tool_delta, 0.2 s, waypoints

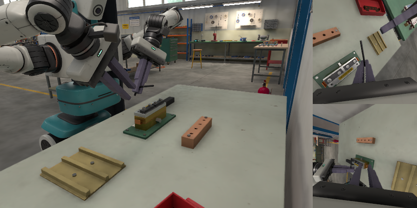R -80 141 527, 37 71 60, -39 70 -60, 23. L -70 179 680, -29 83 -47, -73 -51 -45, 5. Base. Camera 1137, -1 33 95, 100 3 0

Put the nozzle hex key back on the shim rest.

R500467527 L499502498493502484495 B500500500
